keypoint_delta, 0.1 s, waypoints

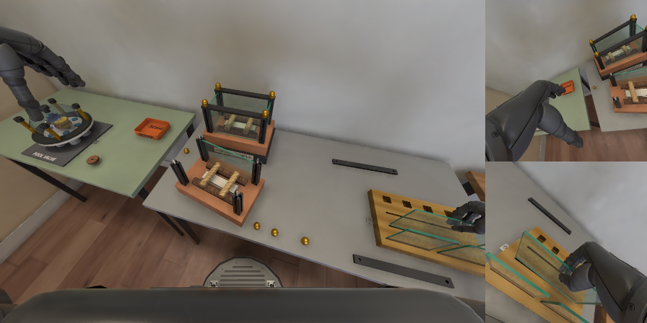R 636 512 164, 0 100 0, 19 0 98, 0, tips 16 38 124, 21 53 126, 4 52 124, -13 49 122, -28 49 109. L -358 176 302, 0 100 0, 0 0 -100, 96, tips 15 12 123, 21 -106 124, 4 -106 125, -13 -107 122, -28 -104 102. Base. Head 0 51. Camera 650, 0 78 62, 100 0 0

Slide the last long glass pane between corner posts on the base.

R432447520500500494502500503t502520492i499487495m500497498r501495498l500501500 L499500499 B500500500 E500500
